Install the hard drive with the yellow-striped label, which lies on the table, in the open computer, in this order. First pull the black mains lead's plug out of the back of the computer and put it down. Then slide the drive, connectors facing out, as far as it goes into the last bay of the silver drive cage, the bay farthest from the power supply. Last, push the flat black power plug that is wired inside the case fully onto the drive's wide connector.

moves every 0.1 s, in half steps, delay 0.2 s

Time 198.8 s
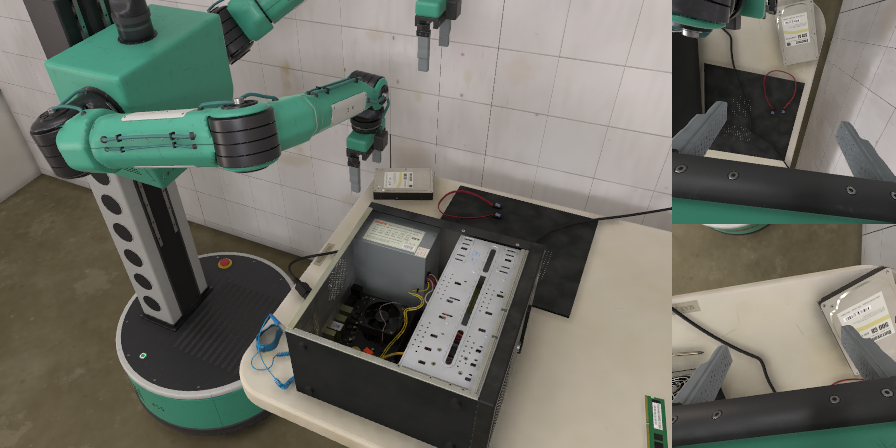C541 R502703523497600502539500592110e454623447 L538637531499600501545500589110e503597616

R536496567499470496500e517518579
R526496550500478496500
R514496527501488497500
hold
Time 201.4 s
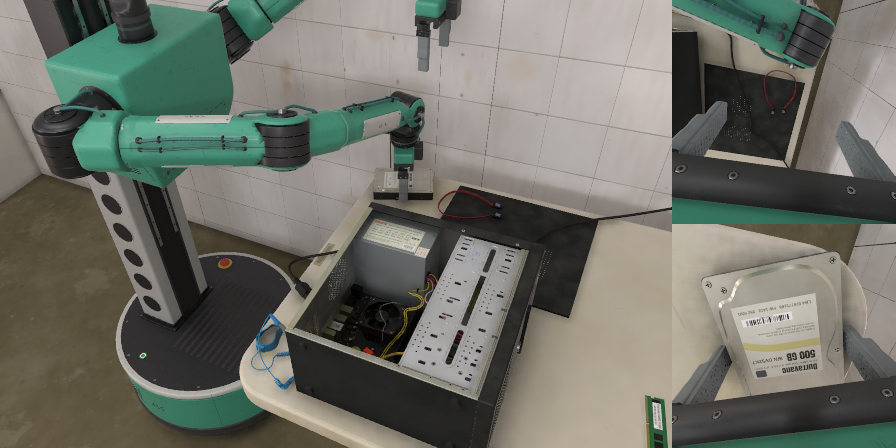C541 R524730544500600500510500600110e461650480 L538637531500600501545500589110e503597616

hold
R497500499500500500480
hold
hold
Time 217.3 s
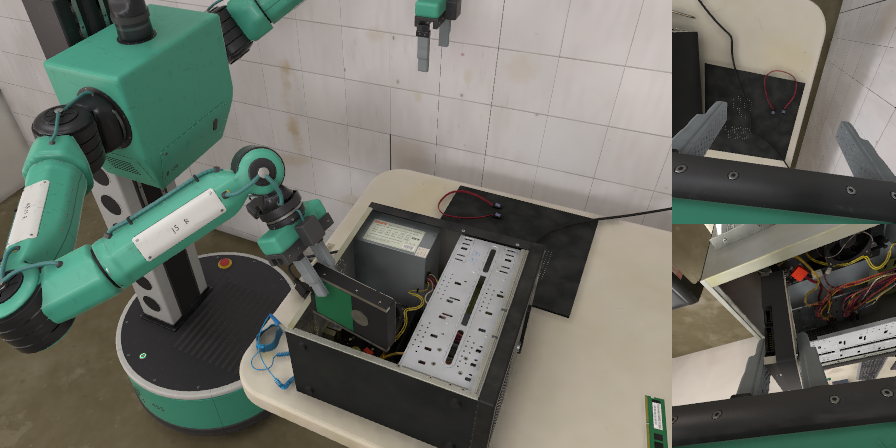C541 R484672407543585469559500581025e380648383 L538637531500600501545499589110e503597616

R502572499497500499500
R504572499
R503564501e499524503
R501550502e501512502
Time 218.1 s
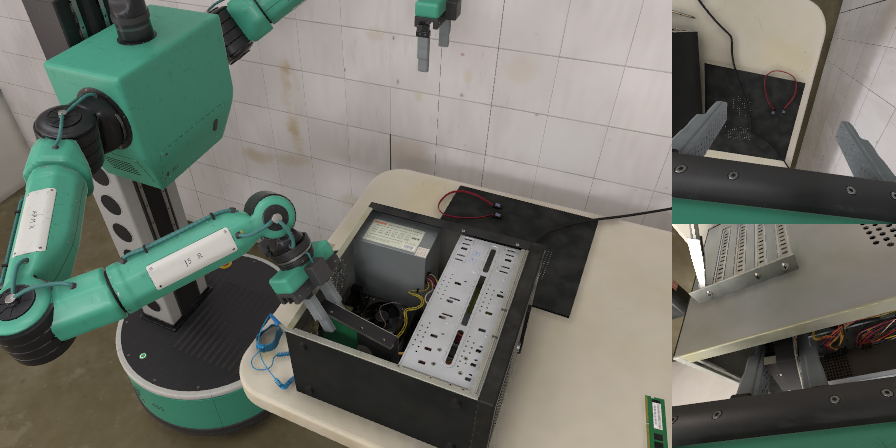C541 R486695407543585469559500581025e379656383 L538637531500600501545499589110e503597616

R522502491
R524498491
R515494494
hold
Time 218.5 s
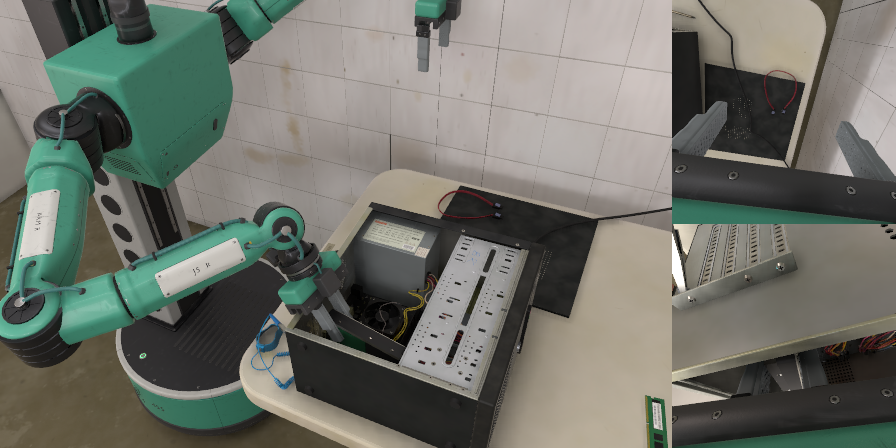C541 R489698405543585469559500581025e381658384 L538637531500600501545499589110e503597616

hold
hold
hold
R502492499
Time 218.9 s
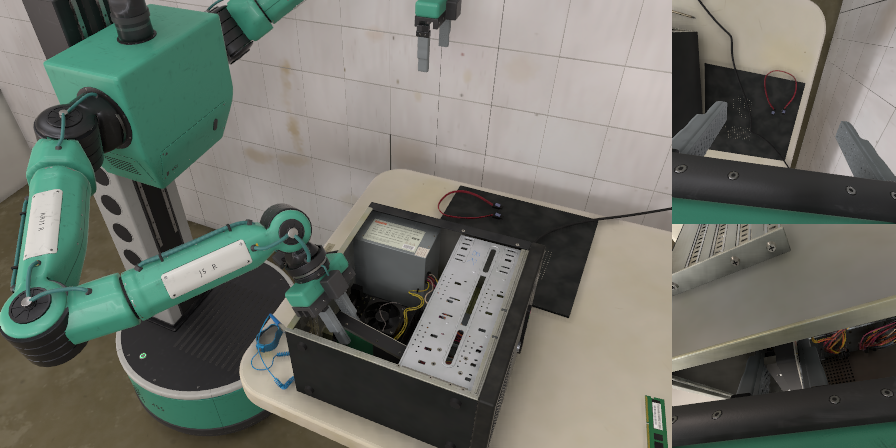C541 R491698404543585469558500581025e382658384 L538637531500600501545499589110e503597616

R506488498
R507488497
R507492497
R507494497
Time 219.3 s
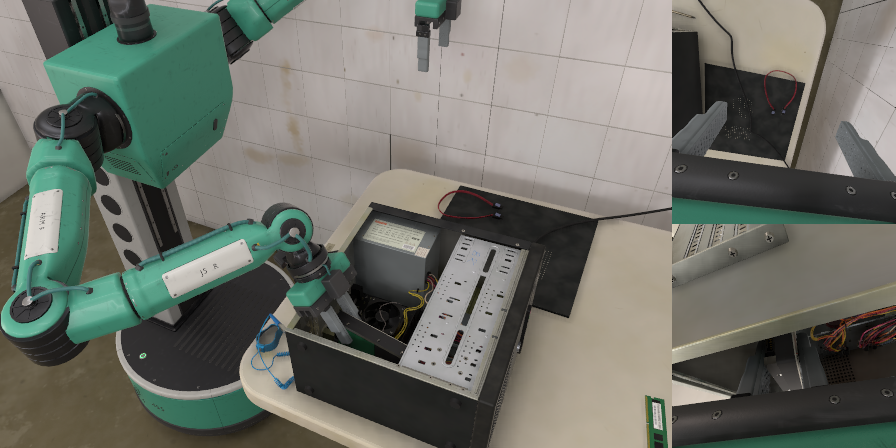C541 R492697403543585469559500581025e383658384 L538637531500600501545499589110e503597616

R508494499
R508494499
R507494497
R507494497
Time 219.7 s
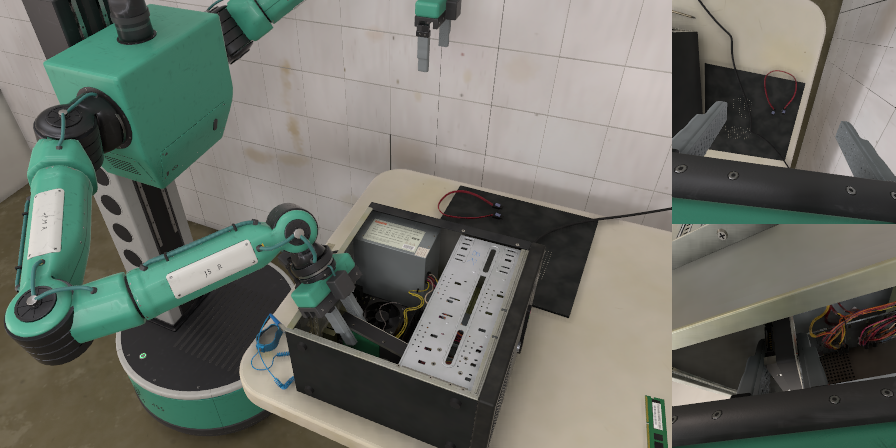C541 R494697402543585469558500581025e384658385 L538637531500600501545499589110e503597616

R507494497
hold
R500494500
hold
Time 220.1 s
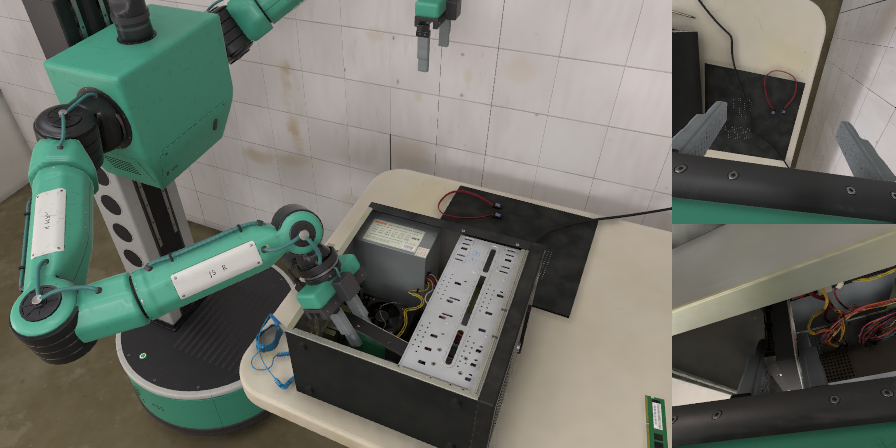C541 R496697402543585469559500581025e386658385 L538637531500600501545499589110e503597616

hold
R500494504
R501494508
R500494506499498498500
R500496500499494498500
R498496494499490498500
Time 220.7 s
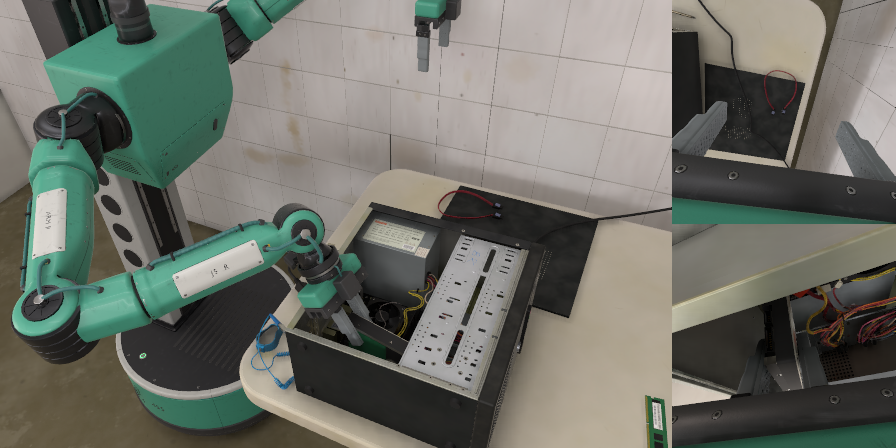C541 R497697402543585469559500581025e386659385 L538637531500600501545499589110e503597616

R495494493497488499500
R495494493497488499500
R496494495499488498500
R498496494499488498500
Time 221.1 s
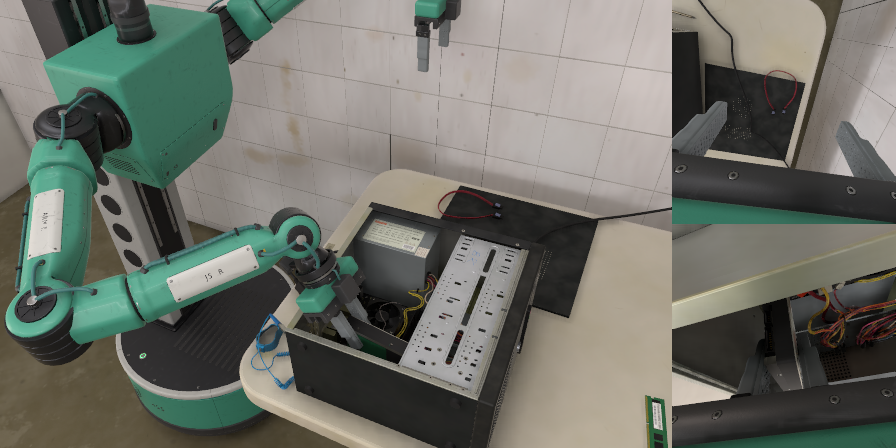C541 R496697400545585471554500584025e385658385 L538637531500600501545499589110e503597616

R497496493499490498500
R497496493499490498500
R497494493497490499500
R502494495
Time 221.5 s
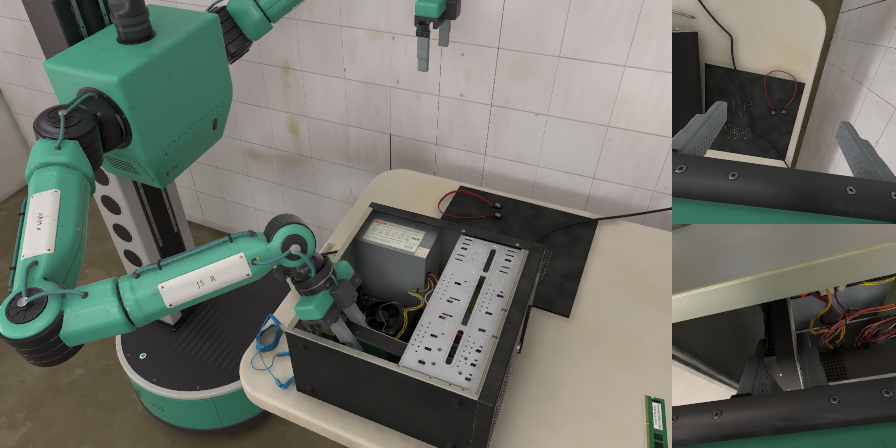C541 R496697398547585475547500588025e382658384 L538637531500600501545499589110e503597616

R507494497499498498500
R509494496e509494501
R509494496
R507494497
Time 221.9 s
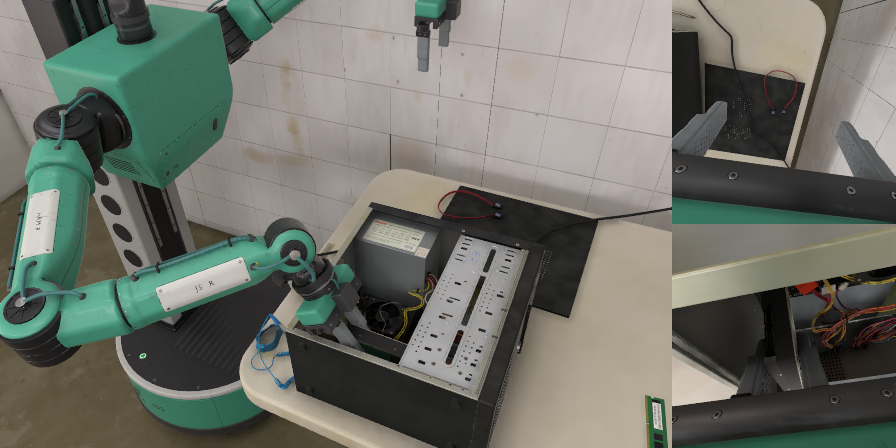C541 R497697397548585477544500590025e381658384 L538637531500600501545499589110e503597616

R507494497
R509494496
R509494496
R509494496
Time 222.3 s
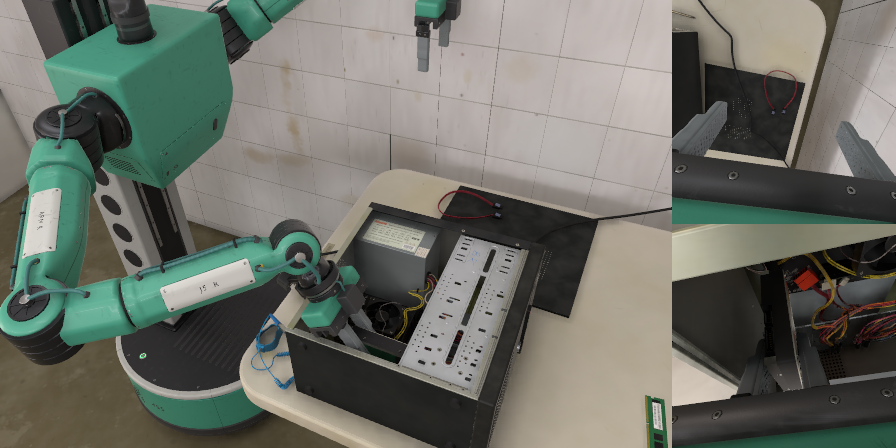C541 R499697396548585477544500590025e383657384 L538637531500600501545499589110e503597616

R509496496
R509496496
R507496497
R507494497
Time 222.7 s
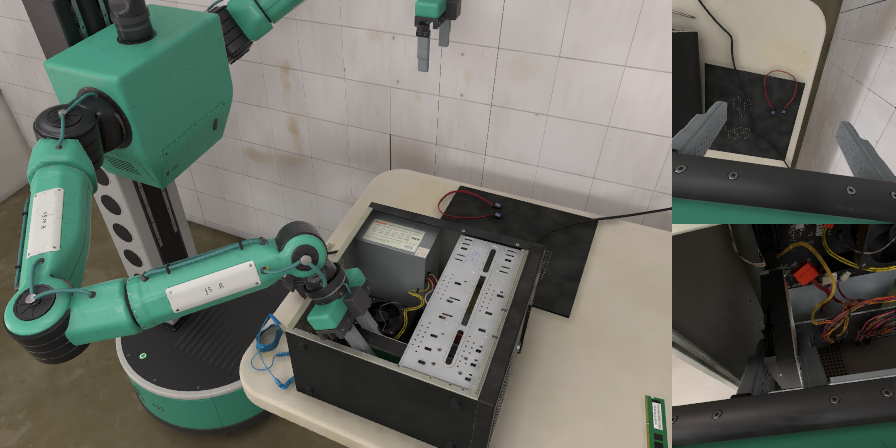C541 R501697394548584477544500590025e384657385 L538637531500600501545499589110e503597616

R509494496
R509494496
R507496497
R507496497
